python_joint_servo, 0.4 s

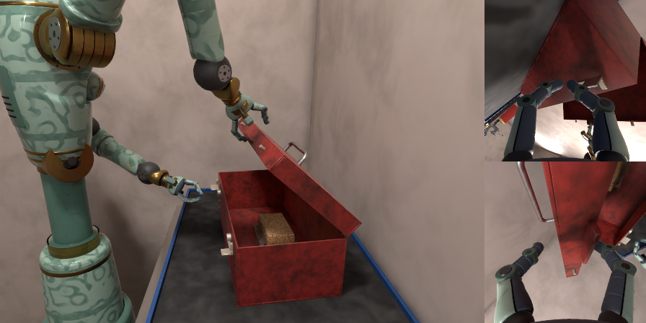R joints -6 136 -54 134 -62 -27 25, 273 -377 289, 71 3 -70, -62 49 -61, 48, tips 0 -28 96, 0 31 97. L joints 27 13 -84 75 -138 -7 32, 287 -160 67, 33 -91 -27, 71 5 70, 3, tips 0 7 96, 0 -7 97. Torso joints 662. Camera -248 -822 431, 70 65 -30, 68 -73 0
right.servo_j([-0.107, 2.375, -0.948, 2.338, -1.081, -0.471, 0.435])
right.gripper.move(0.048)
right.move_thumb(0.000, -0.028, 0.096)
right.move_index(0.000, 0.031, 0.097)
left.servo_j([0.467, 0.232, -1.469, 1.315, -2.412, -0.119, 0.559])
left.gripper.move(0.003)
left.move_thumb(0.000, 0.007, 0.096)
left.move_index(0.000, -0.007, 0.097)
torso.move(0.662)

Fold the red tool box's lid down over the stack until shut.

right.servo_j([-0.410, 1.987, -0.950, 2.429, -0.875, -1.103, -0.249])
right.gripper.move(0.033)
right.move_thumb(0.000, -0.027, 0.096)
right.move_index(0.000, 0.024, 0.097)
left.servo_j([0.464, 0.231, -1.466, 1.317, -2.414, -0.116, 0.556])
left.move_thumb(0.000, 0.007, 0.097)
